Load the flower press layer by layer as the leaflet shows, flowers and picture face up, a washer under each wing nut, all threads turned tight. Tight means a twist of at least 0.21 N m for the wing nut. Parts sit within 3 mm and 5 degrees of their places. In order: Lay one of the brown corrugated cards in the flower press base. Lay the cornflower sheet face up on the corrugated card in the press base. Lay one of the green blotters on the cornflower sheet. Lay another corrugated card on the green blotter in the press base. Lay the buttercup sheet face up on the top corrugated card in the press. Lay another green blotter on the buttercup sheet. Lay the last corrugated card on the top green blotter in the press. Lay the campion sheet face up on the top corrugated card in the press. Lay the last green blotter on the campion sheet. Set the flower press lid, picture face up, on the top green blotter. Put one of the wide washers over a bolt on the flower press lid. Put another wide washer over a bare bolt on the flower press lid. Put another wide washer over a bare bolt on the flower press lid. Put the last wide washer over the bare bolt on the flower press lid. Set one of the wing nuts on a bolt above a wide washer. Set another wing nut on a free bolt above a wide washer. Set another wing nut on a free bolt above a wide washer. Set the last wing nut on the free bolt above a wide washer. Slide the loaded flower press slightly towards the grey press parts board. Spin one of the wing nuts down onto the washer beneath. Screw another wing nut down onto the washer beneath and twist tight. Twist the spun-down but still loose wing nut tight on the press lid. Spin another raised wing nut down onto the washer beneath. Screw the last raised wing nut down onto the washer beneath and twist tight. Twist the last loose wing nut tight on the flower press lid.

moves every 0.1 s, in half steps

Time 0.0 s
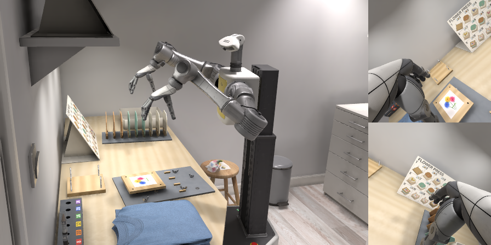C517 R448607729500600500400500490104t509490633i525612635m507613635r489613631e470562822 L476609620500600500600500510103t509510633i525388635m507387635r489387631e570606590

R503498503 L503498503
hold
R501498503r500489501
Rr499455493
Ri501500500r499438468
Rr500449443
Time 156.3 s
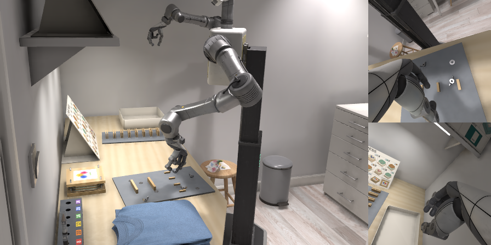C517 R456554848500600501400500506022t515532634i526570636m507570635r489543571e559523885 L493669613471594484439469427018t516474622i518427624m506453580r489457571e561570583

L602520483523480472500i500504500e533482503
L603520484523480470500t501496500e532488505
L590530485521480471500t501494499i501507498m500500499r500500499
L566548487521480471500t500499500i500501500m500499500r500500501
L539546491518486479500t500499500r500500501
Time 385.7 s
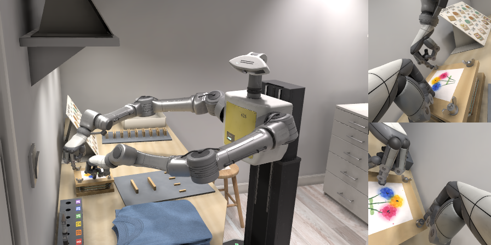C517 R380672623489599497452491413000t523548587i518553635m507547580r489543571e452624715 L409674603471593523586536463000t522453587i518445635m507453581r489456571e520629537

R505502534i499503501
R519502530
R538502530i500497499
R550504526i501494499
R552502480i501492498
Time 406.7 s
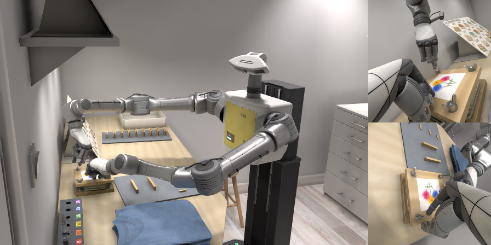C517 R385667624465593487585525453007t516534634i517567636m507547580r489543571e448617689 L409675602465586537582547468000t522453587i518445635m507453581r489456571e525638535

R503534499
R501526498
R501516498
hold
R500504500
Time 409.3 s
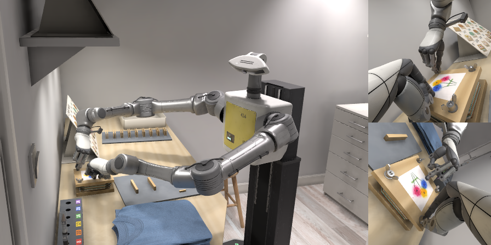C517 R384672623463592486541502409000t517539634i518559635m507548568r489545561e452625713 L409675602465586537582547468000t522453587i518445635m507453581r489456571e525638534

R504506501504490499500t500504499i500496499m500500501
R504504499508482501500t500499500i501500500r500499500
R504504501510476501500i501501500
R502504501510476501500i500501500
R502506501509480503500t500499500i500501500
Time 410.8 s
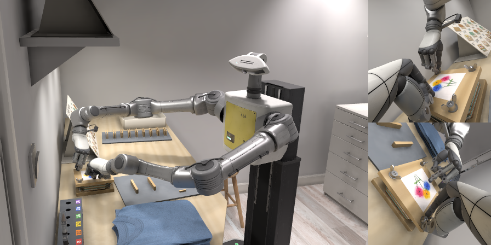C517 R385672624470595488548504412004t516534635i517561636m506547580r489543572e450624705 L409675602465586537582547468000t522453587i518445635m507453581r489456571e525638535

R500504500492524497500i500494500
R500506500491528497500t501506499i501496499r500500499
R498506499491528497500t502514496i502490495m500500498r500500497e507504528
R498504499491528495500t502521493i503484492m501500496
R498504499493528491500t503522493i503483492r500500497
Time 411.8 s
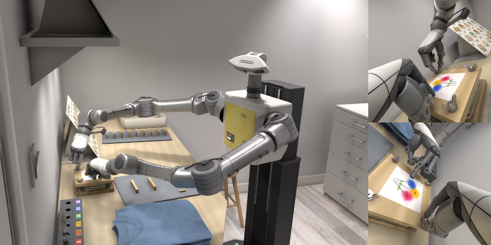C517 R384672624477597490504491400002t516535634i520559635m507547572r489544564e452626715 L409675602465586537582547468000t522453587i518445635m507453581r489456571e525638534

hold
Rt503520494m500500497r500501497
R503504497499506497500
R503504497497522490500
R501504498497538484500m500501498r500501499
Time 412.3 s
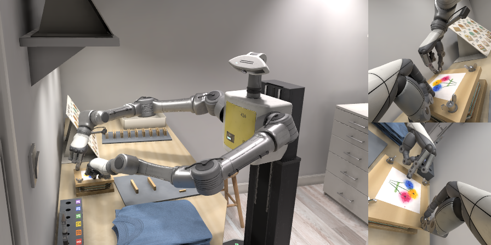C517 R384672624479597491497490401002t516535634i520559635m507547569r489545561e453626716 L409675602465586537582547468000t522453587i518445635m507453581r489456571e525638534

R501504498498530487500
R503504497
hold
hold
R503506497499524491500t504520493i500481492
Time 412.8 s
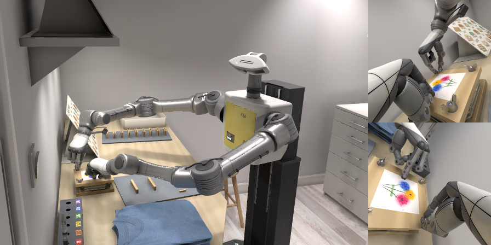C517 R384672624484598492484490402002t516536634i520560636m507548567r489546560e453625716 L409675602465586537582547468000t522453587i518445635m507453581r489456571e525638534

R501506496499542485500
R501506498500530489500t505521493i503482493
R501504498499512496500 Li501507497
hold
hold
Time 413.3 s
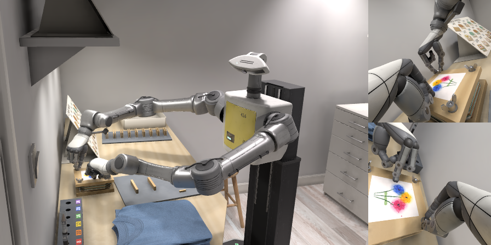C517 R384672624490599495465491407002t516535635i517559635m507548567r489546560e453625717 L409675602465586537582547468000t522453587i518445635m507453581r489456571e525638534

R501506498501524490500e501496498
R499506497502542484500
R501506498502532488500
hold
hold
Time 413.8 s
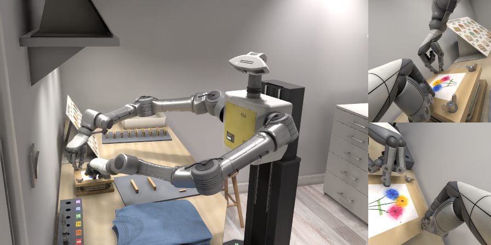C517 R383673624496600497448495415002t516535635i517559636m507548567r489546560e452624716 L409675602465586537582547468000t522453587i518446635m507453581r489456571e525638535

R503504499500502500500 Li500506498
hold
R503504499501504498500
R503504497501514498500
R503506497501524496500
R503504499501526496500
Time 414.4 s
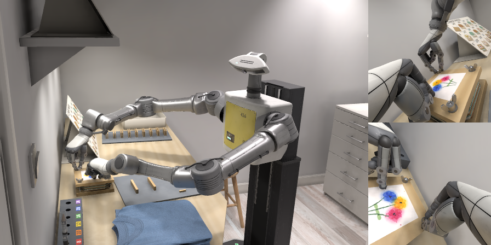C517 R383673624497600497441496420002t516535635i517559636m507548567r489546560e453625716 L409675602465586537582547468000t522453587i518445635m507453581r489456571e525638534

R503504497501526498500
hold
hold
R503504497501504498500
hold
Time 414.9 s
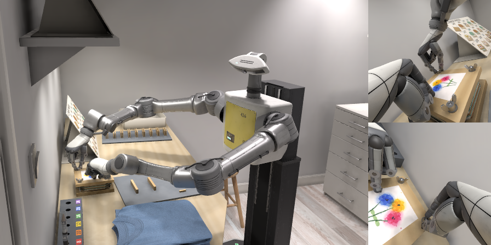C517 R383673624497600497432496426002t516535635i518559636m507548567r489546560e453626716 L409675602465586537582547468000t522453587i518445635m507453581r489456571e525638534

hold
R503504497500524500500
R503504497500542500500
R505504498500532500500 Li501506497
hold
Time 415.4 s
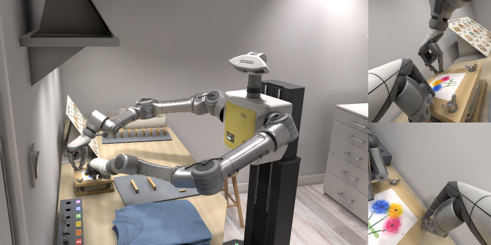C517 R383673624496600498420495441002t516535635i518559636m507548567r489546560e453628716 L409675602465586537582547468000t522453587i518445635m507453581r489456571e525638534

Rt502521493i503481492
Rt502521493
R503504497501506498500t502521493
R503504497501524498500t502521493
R503504497501540498500t502521493
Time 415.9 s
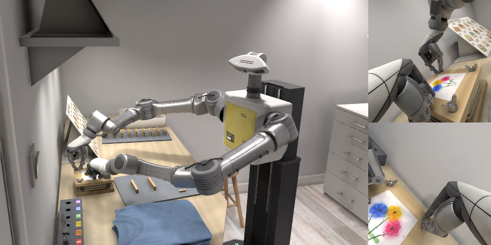C517 R383673624496600498414496449002t516535635i517559635m507548567r489546560e453628715 L409675602465586537582547468000t522453587i518446635m507453581r489456571e525638534

R503504497501532498500t502521493
Rt502521493
Rt502521493
Rt502521493
R504504495500506500500t502521493 Li500505498
R506504496500524500500t502521493e495502483
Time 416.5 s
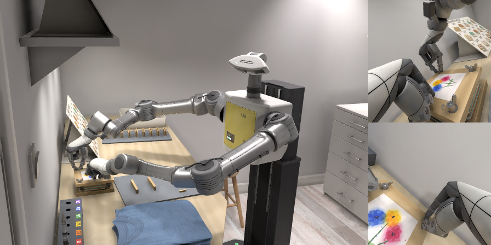C517 R383673624496600498409496458003t516535635i518559636m507548567r489546560e453630713 L409675602465586537582547468000t522453587i518446635m507453581r489456571e525638534

R506504496501540498500t502521493
R504504495501530498500t502521493
R504504495500514500500t502521493
Rt502521493
Rt502521493
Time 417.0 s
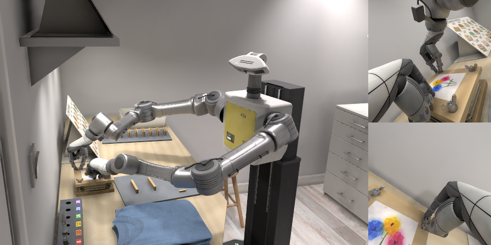C517 R383673624496600499403496476002t516535635i518559636m507548567r489546560e452630710 L409675602465586537582547468000t522453587i518446635m507453581r489456571e525638534

R504504495501506498500t502521493
R504504495501524498500t502521493
R504504495501538498500t502521493
R505504493500530500500t502521493
R505504493t502521493
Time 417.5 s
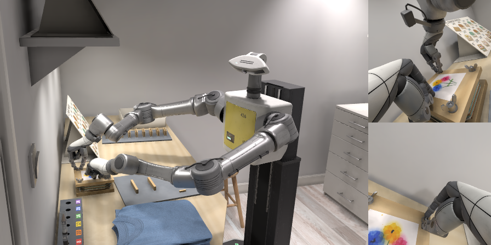C517 R383673624496600500400496492003t516535635i519559636m507548567r489546560e452631706 L409675602465586537582547468000t522453587i518446635m507453581r489456571e525638534

Rt502521493 Li500504498
Rt502521493
R505504493501506498500t502521493
R505504493501524498500t502521493
R505504493501540498500t502521493
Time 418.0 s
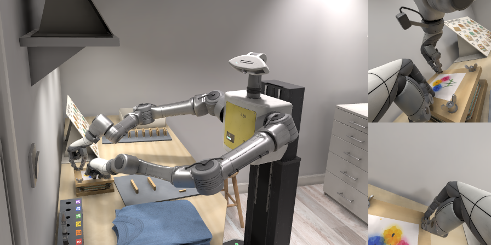C517 R383673625496600500400496504003t516535635i519559636m507548567r489546560e451632704 L409675602465586537582547468000t522453587i518445635m507453581r489456571e525638534

R505504493500532500500t502521493
Rt502521493
Rt502521493
Rt502521493
R505504493501508498500t502521493
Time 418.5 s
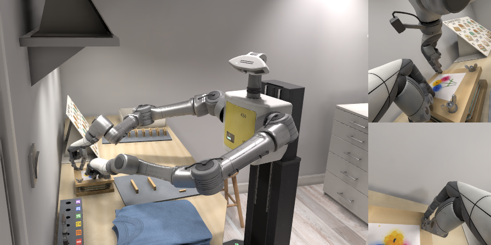C517 R384673625496600501401496513003t516535635i519560636m507548567r489546560e451633701 L409675602465586537582547468000t522453587i518446635m507453581r489456571e525638534

R505504493501526498500t502521493
R505504493500542500500t502521493e498506453 Li500504498
R505504491500532500500t502522493e497502461 Li500504498
Rt502522493
R503506491t503522493
Rt503522493 Li500503498
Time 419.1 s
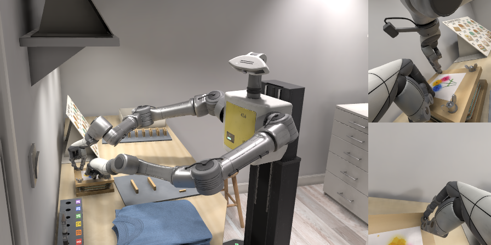C517 R384673625496600501404496529004t516534635i521559636m507548567r489546560e451633696 L409675602465586537582547468000t522453587i518445635m507453581r489456571e525638534

Rt503522493
R503504491501496498500t502517495i499486494m500500503r500499503
R503500491501482498500t501508498i497497498m500499506r500499506
R503494492498482499500t500501499i496505499m500497509r500496508
R503486492498490499500t500500499i497507500m500499509r500498508
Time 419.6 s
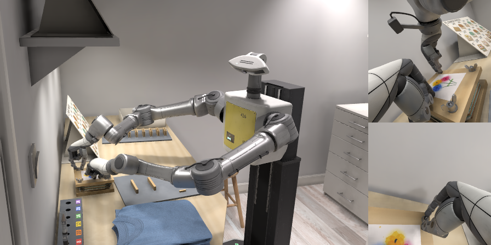C517 R384673625496600501401496516005t516533635i519562636m507546574r489544566e451632700 L409675602465586537582547468000t522453587i518445635m507453581r489456571e525638534

R500472494500496500500i497506500m500501507
R501464498500494500500i498504500m500500502
R517478506500474500500t501504499i499501499m500500501
R534494512500452500500t500501500i499499500e508486567
R543500515501442498500i500499500
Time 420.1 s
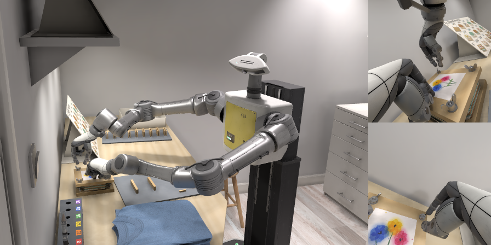C517 R389667626496600500401496489006t516535634i516568635m507547580r489543571e451629708 L409675602465586537582547468000t522453587i518445635m507453581r489456571e525638534

R543500515501438498500i500499500 Li500504498
R544500513498436499500
R543502515498438499500
R543502515501438498500
R544500513501438498500
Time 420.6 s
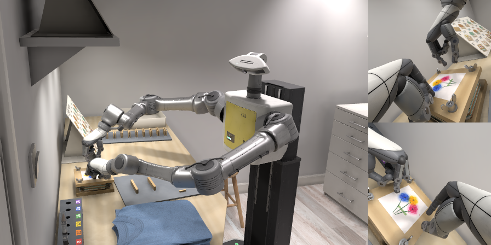C517 R401666630496600499424496436006t516534634i517567635m507547580r489543571e456625727 L409675602465586537582547468000t522453587i518445635m507453581r489456571e525638534

R544500513499438497500
R544500513499438497500
R542500513499438497500
R538500511499444497500
R525500507501464498500
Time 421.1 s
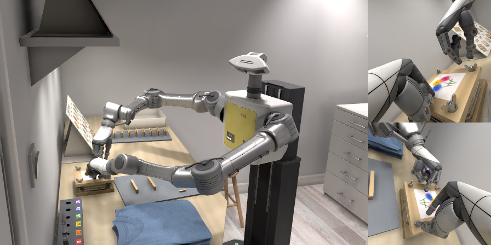C517 R413666633498600497467496406006t516534634i517567635m507547580r489543571e460618737 L409675602465586537582547468000t522453587i518445635m507453581r489456571e525638534

Li500505498
R500502500
hold
hold
R500516500498504499500e500502500
